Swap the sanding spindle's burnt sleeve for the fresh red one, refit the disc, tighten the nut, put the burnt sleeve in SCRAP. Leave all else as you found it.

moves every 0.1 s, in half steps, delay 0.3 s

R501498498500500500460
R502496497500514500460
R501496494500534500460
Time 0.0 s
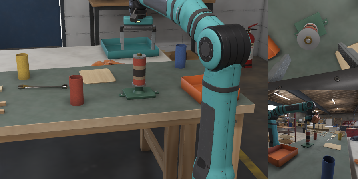C522 R508616639500600500400500497106

R504494490500560500461
R503494488500580500500
R504494486500594500500
R504494486500598500500
R504494486500600500500
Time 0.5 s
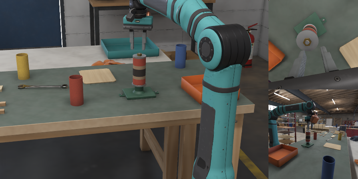C522 R508615638500600500406500535034

R504494486500600500500
R504494486500600500500
R504494486501600498500
R506494487501600498500
R506494487500600500500
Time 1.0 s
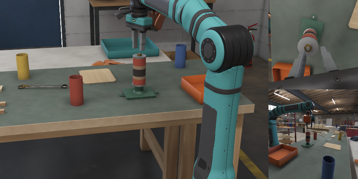C522 R509614635500600500458500591034

R505494489500588500500
R504494490500570500500
R502496492500546500500
hold
R502498497500508500500
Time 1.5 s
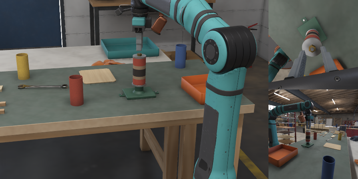C522 R509613633500600500524500597034

hold
hold
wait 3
R502496497
hold
hold
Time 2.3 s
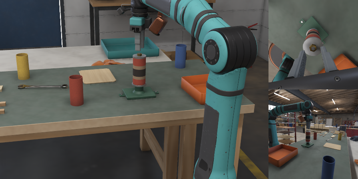C522 R510613633501600500531500595034

hold
R501510498500500500494
R499522497
R499530497
R501528498
R501518498
R501508498
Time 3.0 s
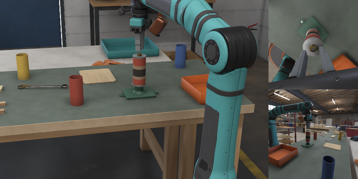C522 R509616633501600500531500595028

hold
hold
R502498497499500502472
hold
hold
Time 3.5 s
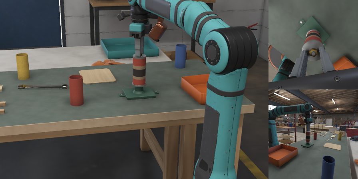C522 R509619633501600500531500595028

hold
R502498497500500500500
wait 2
R502498497500456500500
R502498497500410500500
R502498497500378500500
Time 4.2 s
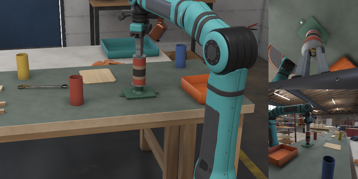C522 R509619633500600500530500595016

R500498496500370500500
R500498496500370500500
R500498496500370500500
R500498496500370500500
R502498497499370502500
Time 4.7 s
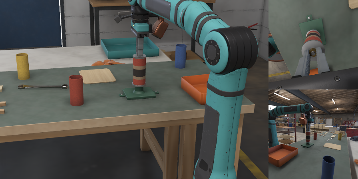C522 R509619633500600500450500587016

R502498497499370502500
R502498497499370502500
R502498497500368500500
R503498495500368500500
R503498495500370500500
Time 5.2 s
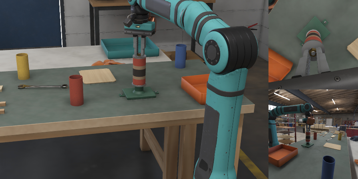C522 R509619633500600500401500514016

R503498495500370500500
R503498495500370500500
R503498495498370499500
R503498495498370499500
R503498495498370499500
